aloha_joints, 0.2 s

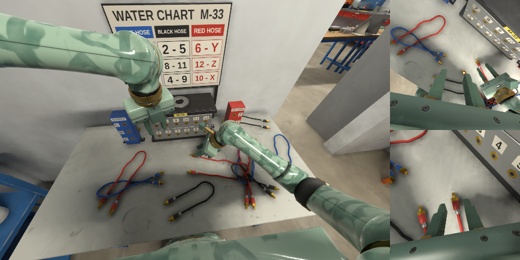R joints 32 26 -42 102 77 -85 1, 467 -64 55, 21 54 -82, 92 -39 -1, 33. L joints 122 23 -108 111 131 -94 136, 421 76 281, 12 5 -99, 42 -91 0, 32. Torso joints 365. Base. Camera 135 -9 580, 66 -8 -75, -12 -99 0
[2.125, 0.405, -1.876, 1.934, 2.292, -1.632, 2.375, 0.29, 0.566, 0.454, -0.726, 1.784, 1.340, -1.489, 0.025, 0.30, 0.365, 0.000, 0.000, 0.000]

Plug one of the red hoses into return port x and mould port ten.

[2.124, 0.407, -1.875, 1.933, 2.292, -1.632, 2.371, 0.29, 0.560, 0.453, -0.726, 1.769, 1.334, -1.474, 0.005, 0.30, 0.365, 0.000, 0.000, 0.000]
